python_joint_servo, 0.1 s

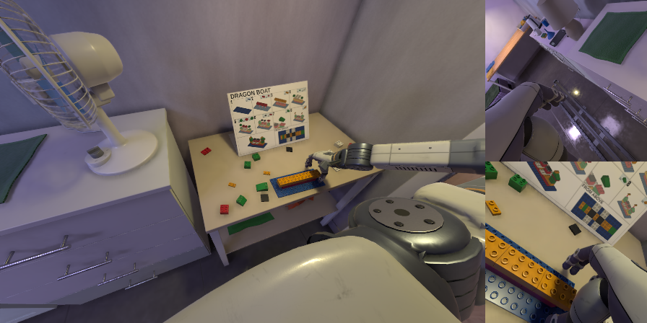R joints 55 110 -94 121 38 -24 61, 343 -517 52, 0 0 -100, 98 -22 0, 70, tips 15 5 125, 23 91 126, 6 90 126, -10 42 59, -22 41 54. L joints -4 143 56 115 124 -115 112, 323 242 522, -5 4 -100, -45 -89 -2, 96, tips 15 12 123, 21 -106 124, 4 -106 125, -13 -107 122, -28 -104 102. Torso joints 630. Base. Head -29 48. Camera 119 -39 600, 58 -33 -74, -49 -87 0
right.servo_j([0.956, 1.922, -1.637, 2.116, 0.664, -0.419, 1.069])
right.gripper.move(0.070)
right.move_thumb(0.015, 0.005, 0.125)
right.move_index(0.023, 0.091, 0.126)
right.move_middle(0.006, 0.090, 0.126)
right.move_ring(-0.010, 0.042, 0.059)
right.move_little(-0.022, 0.041, 0.054)
left.servo_j([-0.069, 2.502, 0.977, 2.000, 2.157, -2.015, 1.948])
left.gripper.move(0.096)
left.move_thumb(0.015, 0.012, 0.123)
left.move_index(0.021, -0.106, 0.124)
left.move_middle(0.004, -0.106, 0.125)
left.move_ring(-0.013, -0.107, 0.122)
left.move_little(-0.028, -0.104, 0.102)
torso.move(0.630)
base.move(0.000, 0.000, 0.000)
head.move(-0.511, 0.840)

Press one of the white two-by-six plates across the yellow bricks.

right.servo_j([0.957, 1.952, -1.597, 2.137, 0.759, -0.435, 0.987])
right.gripper.move(0.096)
right.move_thumb(0.016, -0.011, 0.123)
right.move_index(0.023, 0.103, 0.125)
right.move_middle(0.006, 0.106, 0.125)
right.move_ring(-0.010, 0.041, 0.063)
right.move_little(-0.021, 0.039, 0.058)
left.servo_j([-0.069, 2.501, 0.976, 2.003, 2.157, -2.012, 1.951])
torso.move(0.631)
head.move(-0.509, 0.840)
